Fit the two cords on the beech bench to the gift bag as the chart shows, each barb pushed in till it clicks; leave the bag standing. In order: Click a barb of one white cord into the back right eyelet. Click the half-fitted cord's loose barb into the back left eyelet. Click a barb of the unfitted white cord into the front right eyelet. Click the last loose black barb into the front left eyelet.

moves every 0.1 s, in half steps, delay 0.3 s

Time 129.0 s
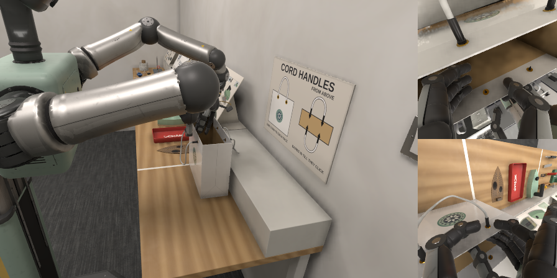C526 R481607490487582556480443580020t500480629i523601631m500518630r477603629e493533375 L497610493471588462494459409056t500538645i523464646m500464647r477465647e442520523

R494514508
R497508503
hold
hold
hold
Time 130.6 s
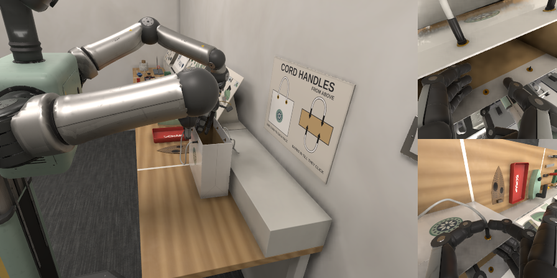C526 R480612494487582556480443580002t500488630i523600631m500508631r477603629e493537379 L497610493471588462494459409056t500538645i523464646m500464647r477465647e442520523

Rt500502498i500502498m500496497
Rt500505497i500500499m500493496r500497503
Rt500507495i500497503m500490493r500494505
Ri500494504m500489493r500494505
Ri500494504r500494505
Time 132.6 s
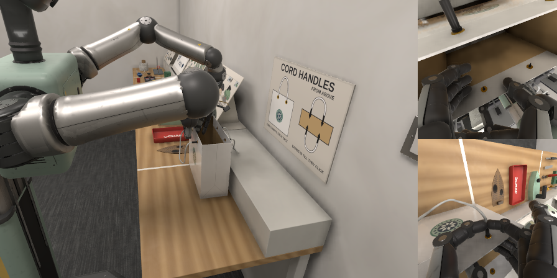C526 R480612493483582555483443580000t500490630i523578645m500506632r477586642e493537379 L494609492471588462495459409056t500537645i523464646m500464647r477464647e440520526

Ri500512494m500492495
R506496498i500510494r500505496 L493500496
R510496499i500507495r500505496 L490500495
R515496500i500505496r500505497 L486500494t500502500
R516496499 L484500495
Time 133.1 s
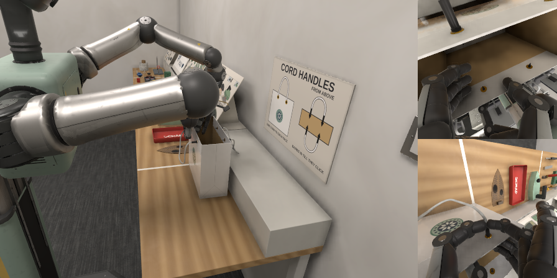C526 R480612493483582555483443580000t500490630i523589639m500506632r477590639e493537379 L494609492471588462494459409055t500537645i523464646m500464647r477464647e439520526

R518496499t500505497m500491495 L484502495
R520496498t500506497m500490494 L481502493t500504501r500503500
R522496497t500506496i500499501r500499501
Rt500507496m500488493 Lt500505501
Lr500504500
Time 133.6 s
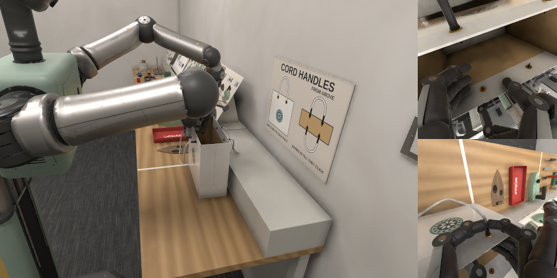C526 R480611494482582555482443580000t500489630i523595635m500506632r477596635e493537379 L493609492472588462493459409054t500536644i523464646m500464647r477462646e438520527

R512500498t500508495i500498501m500486491r500500499
Lt500504500r500504500
Rt500509494i500498501m500485490r500499500
Rt500510494i500498501m500484489r500497502 Lt500505500
hold
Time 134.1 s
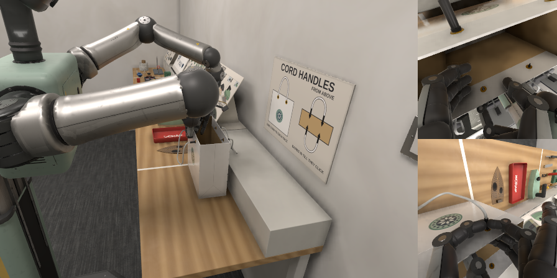C526 R482611494484582555483443580000t500489630i523593636m500507633r477594636e493537379 L492609492471588462495459409055t500537645i523464646m500464647r477463646e438520528

Rt500511493i500498502m500482488r500497503
hold
Rt500512492i500498502m500481486r500497502
Rm500480486r500499500 Lr500504500
hold
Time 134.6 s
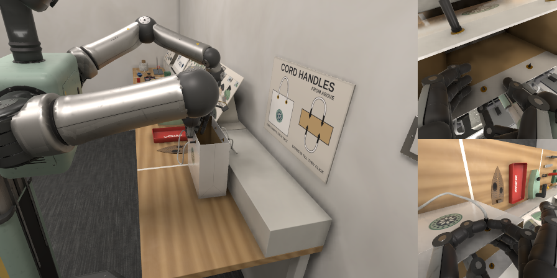C526 R482611494484582555483443580000t500489630i523591638m500507633r477592638e493537379 L492609492471588462495459409056t500538645i523464646m500464647r477463646e438520527

Rt500513491m500479485r500498501
Rm500478484r500497502
hold
Rt500514490i500499500m500477483r500497502
R506500498t500515490m500476482 L492500494
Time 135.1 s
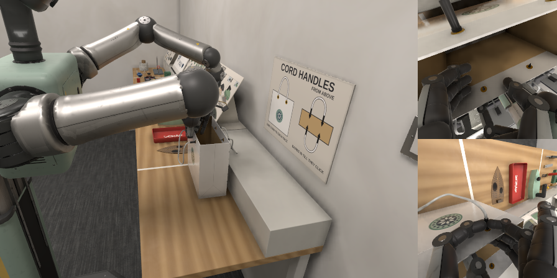C526 R482611494484582555483443580000t500489630i523589640m500507633r477589639e493537379 L492609492471588462495459409056t500538645i523464646m500464647r477464646e438520527

R499498496t500515489i500498501m500476481r500498501 L497498497
Rt500516488i500496502m500475480r500498501 L497498497r500504501
hold
Rt500517488i500496502m500474479r500498501
Lt500501500
Rt500517487i500497501m500473477r500497501 Lr500501499
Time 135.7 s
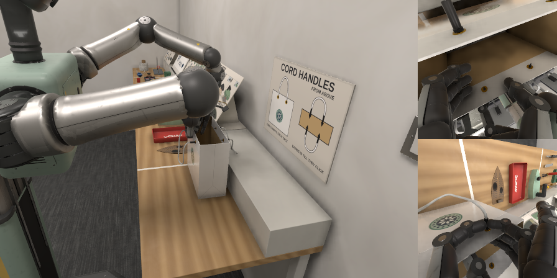C526 R482611493484582555483443580000t500489630i523587641m500507633r477585642e493537379 L492609492471588462495459409058t500540645i523464646m500464647r477466647e439520527

Lt500500499
Rt500515489i500499501m500476481 Lr500500499
Rt500506496i500501500m500490494r500501500 Lt500499499
Rt500499500m500500501r500502499 Lt500499500r500499500
Ri500501499m500501500
Rt500499500 Lr500499500
Rt500498500m500502500 Lr500499500
Rt500497500i500504498m500504500r500504498 Lr500499500
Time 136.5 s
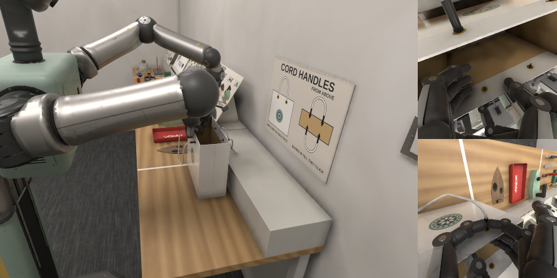C526 R482611493483582555483443580000t500489630i523582643m500507633r477583643e493537379 L492609492471588462495459409057t500539644i523464646m500464647r477466647e438520527

Rt500494499i500510494m500506498r500511493 Lr500499500
Rt500492499i500512493m500508498r500515491
Rt500493499i500511493m500507498r500513491
Rt500496499i500509493r500509493
Rt500499500i500507494 Lt500500501
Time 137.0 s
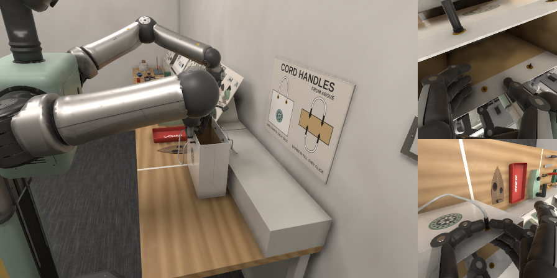C526 R482611493484582555483443580007t500486630i523587640m500511632r477587640e493537379 L492609492471588462495459409056t500538645i523464646m500464647r477465647e439520527

Ri500505496r500503498
hold
Ri500502499r500504496
Lt500499500
Rr500502498
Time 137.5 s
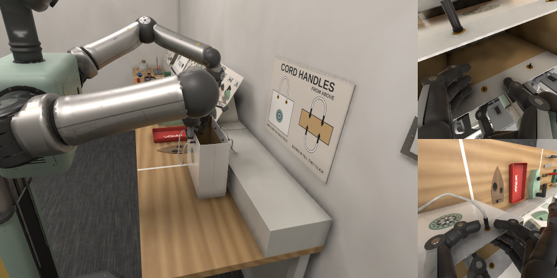C526 R482611493484582555483443580020t500480629i523601630m500518631r477599633e493537379 L492609492471588462495458409056t500538645i523464646m500464647r477464647e439520527

hold
Lt500500499
hold
hold
hold
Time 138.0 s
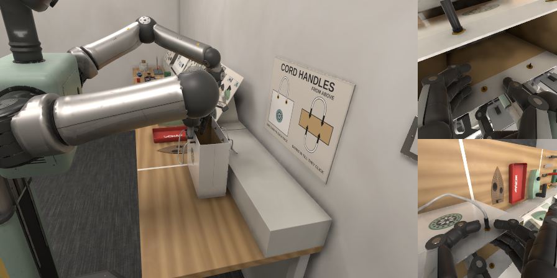C526 R482611493483582555483443580020t500480629i523602630m500518631r477602629e493537379 L492609492471588462495458409056t500537646i523464646m500464647r477464647e439520527

Lt500501500
hold
hold
hold
Lt500502500
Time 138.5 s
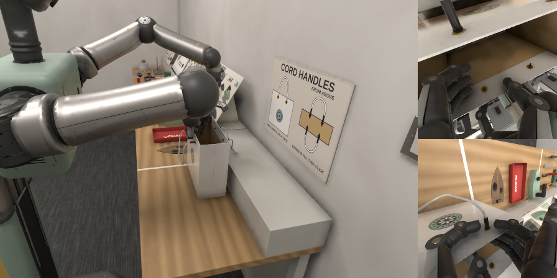C526 R482611493483582555483443580020t500480629i523602630m500518631r477602629e493537379 L492609492471588462495458409055t500537645i523464646m500464647r477464647e439520527

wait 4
R493500498501498498500
R487502498503496491500e498492501
R484502496503496489500
R484500495503496489500 Lt500500501
R484500496503498489500 Lt500499500
R486500496503498489500 Lt500499500
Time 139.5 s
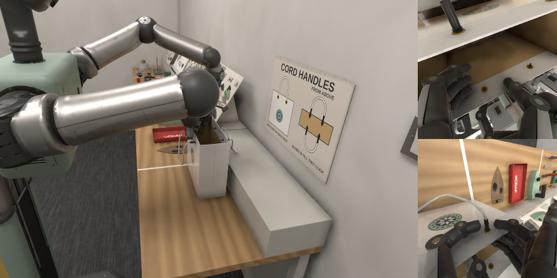C526 R480611493486582556479442579020t500480629i523602630m500518631r477602629e493536379 L492609492471588462495458409057t500538645i523464646m500464647r477464647e438520527

hold
hold
hold
Rt500502500m500498500
Rt500505500m500495500
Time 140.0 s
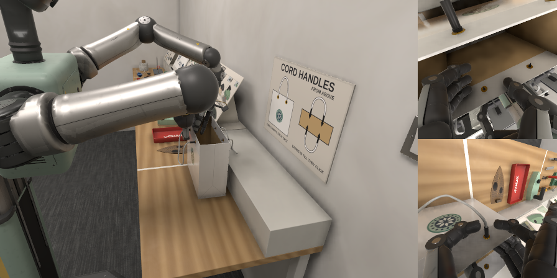C526 R478612493492582557473443577020t500480629i523602630m500518631r477602629e492535378 L492609492471588462495459409056t500538645i523464646m500464647r477464647e438520527

hold
Rt500504500m500495500
Rt500504500m500495500
Rm500495500
Rt500504499m500495500
Rt500504499m500495500
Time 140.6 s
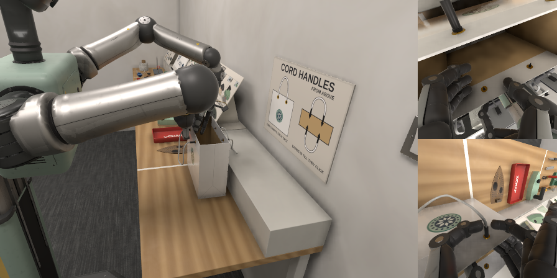C526 R478612493492582557473443577009t500485630i523602630m500512631r477602629e492535378 L492609492471588462495459409056t500538645i523464646m500464647r477464647e438520527

Rt500504500m500495500
Rt500504500m500495500
Rt500505500m500494500
Rt500505499m500494499
Rt500503498m500496497
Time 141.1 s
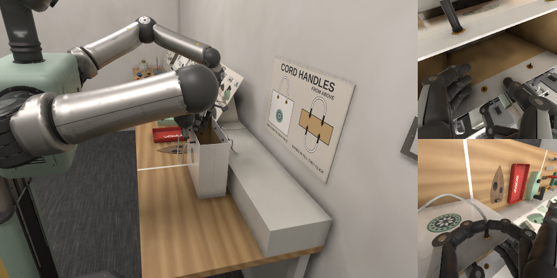C526 R478612493492582557473443577000t500489630i523602630m500506631r477602629e492535378 L492609492471588462495459409056t500538645i523464646m500464647r477464647e438520527

Rt500505496i500499501m500492495r500497503
Rt500507494i500496504m500489492r500494505
Rt500508495i500493506r500494505
Ri500493506m500488493r500494505
Ri500493505r500494505
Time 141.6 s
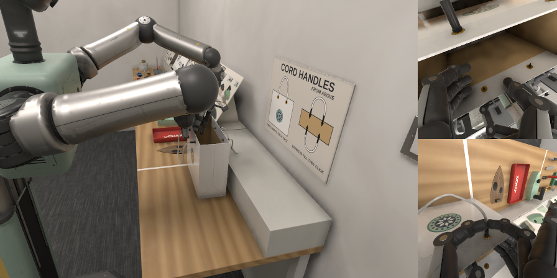C526 R478612493492582557473443577000t500490631i523601631m500506633r477601630e492535378 L492609492471588462495459409056t500538645i523464646m500464647r477464647e438520527

Ri500494504r500493505
Ri500495503r500493505
Ri500494504
Ri500494504r500495503
Rt500509494i500496502m500486491r500498501
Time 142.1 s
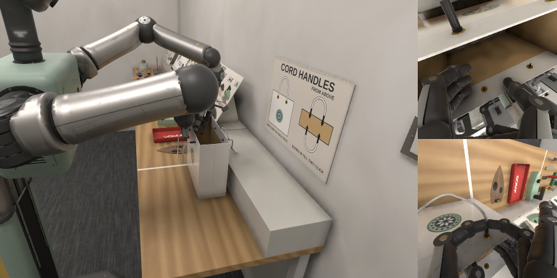C526 R478612493492582557473443577000t500490631i523590639m500505632r477590639e492535378 L492609492471588462495459409056t500538645i523464646m500464647r477464647e438520527

R499498498501500498500t500515489i500501499m500478483r500500499 L497498497500502500500
R501498498501500496500t500520484i500501499m500471474r500499500 L496498495
R503498497t500519485i500497501m500473476r500496502 L496498495
R504498499t500515488i500494503m500477482r500493504 L494500495
R504498499t500514489i500494503m500478483r500493504 L493500496
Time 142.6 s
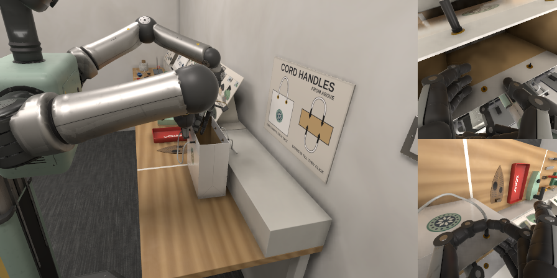C526 R478612493492581558473443577000t500490631i523586642m500505632r477587641e492535378 L492609492471588462494458409056t500538645i523464646m500464647r477464647e438520527

R506498498t500514490i500495502m500479485r500496502 Lt500501500
Rt500511492i500499500m500483488r500500499 L493500496
R506498500t500509494i500505497m500486491r500505497
Rt500506496i500509495m500490494r500508495
Ri500511494m500491495r500510494 L493500496501500502500t500502500
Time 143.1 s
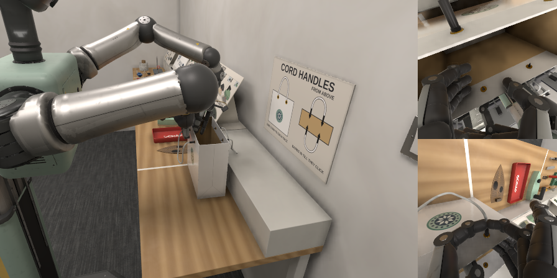C526 R478612493493582557472443577000t500491631i523579645m500505632r477579645e492534379 L492609492471588462494459409055t500537645i523464646m500464647r477463646e438520527

R506498498i500510494r500510494
Ri500508495r500508495 Lt500503501
Ri500505497r500505497 Lr500502500
Ri500504498r500503498
hold
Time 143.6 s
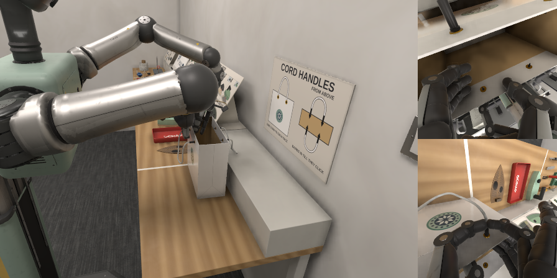C526 R478612493493582557472443577000t500490631i523592637m500505633r477592637e492534379 L492609492471588462493459409055t500536645i523464646m500464647r477463646e438519527

Rr500501499 Lt500504500
R506496498i500502498
R506494498 Lr500502500
R506494498
R508494500t500506496
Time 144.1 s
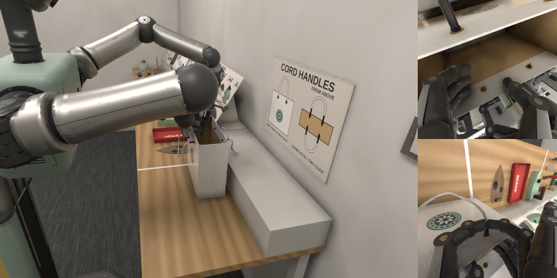C526 R478612493493582557472443577000t500490631i523596635m500505633r477595635e492534379 L492609492471588462493459409055t500537645i523464646m500464647r477463646e438519527

R510496499 L490500495
R510496499 L488500495t500504501
Lr500502501
hold
Lr500503500
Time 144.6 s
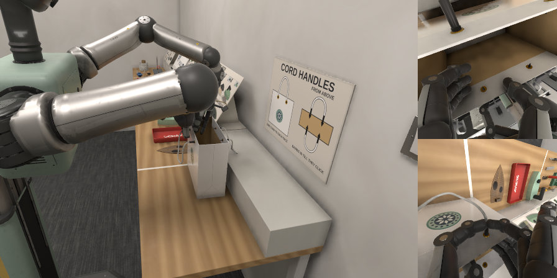C526 R478611493492582557472443577000t500490631i523595636m500505633r477596634e492534379 L492609492471588462493459409056t500537645i523464646m500464647r477464646e438519527

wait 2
R513496500 L488502493t500504500
R515496500
R517494501 L486500494
R519494500 L485500492
R521494500 L483502493t500505500
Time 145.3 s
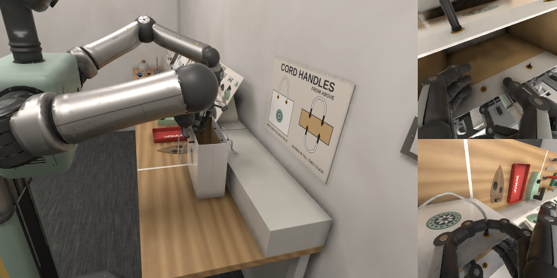C526 R478611493492582557472443577000t500490631i523595636m500505633r477596634e492534379 L492609492471588462493459409055t500537645i523464646m500464647r477463647e438519528

hold
hold
Lt500506501
Lr500505500
Lt500507501
